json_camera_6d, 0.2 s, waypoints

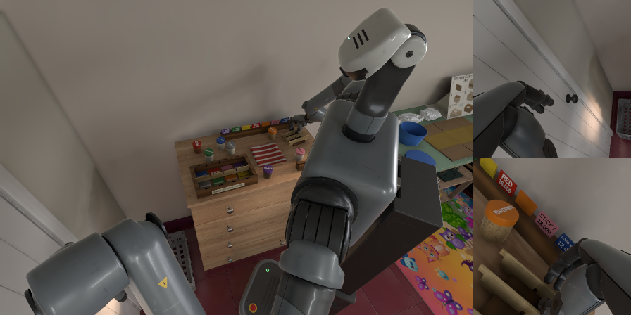R 341 -160 1398, -6 66 75, -53 -66 54, 20, tips 17 28 124, 25 65 125, 6 65 124, -13 40 67. L -255 218 426, -2 70 72, 89 33 -30, 96, tips 17 13 122, 29 -106 123, 6 -107 125, -18 -107 121. Base. Camera 920, 2 -70 -72
{"right": {"position": [0.341, -0.160, 1.398], "rotation": [-0.845, 0.366, -0.389, -0.531, -0.655, 0.537], "gripper": 0.020, "thumb": [0.017, 0.028, 0.124], "index": [0.025, 0.065, 0.125], "middle": [0.006, 0.065, 0.124], "ring": [-0.013, 0.040, 0.067]}, "left": {"position": [-0.255, 0.218, 0.426], "rotation": [0.446, -0.636, 0.629, 0.895, 0.334, -0.297], "gripper": 0.096, "thumb": [0.017, 0.013, 0.122], "index": [0.029, -0.106, 0.123], "middle": [0.006, -0.107, 0.125], "ring": [-0.018, -0.107, 0.121]}, "base": [0.000, 0.000, 0.000]}

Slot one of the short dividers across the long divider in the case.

{"right": {"position": [0.342, -0.158, 1.398], "rotation": [-0.849, 0.361, -0.385, -0.524, -0.664, 0.534], "gripper": 0.008, "thumb": [0.017, 0.035, 0.124], "index": [0.024, 0.057, 0.125], "middle": [0.006, 0.059, 0.124], "ring": [-0.013, 0.040, 0.067]}, "left": {"position": [-0.255, 0.218, 0.426], "rotation": [0.446, -0.636, 0.629, 0.895, 0.334, -0.297], "gripper": 0.096, "thumb": [0.017, 0.013, 0.122], "index": [0.029, -0.106, 0.123], "middle": [0.006, -0.107, 0.125], "ring": [-0.018, -0.107, 0.121]}, "base": [0.000, 0.000, 0.000]}
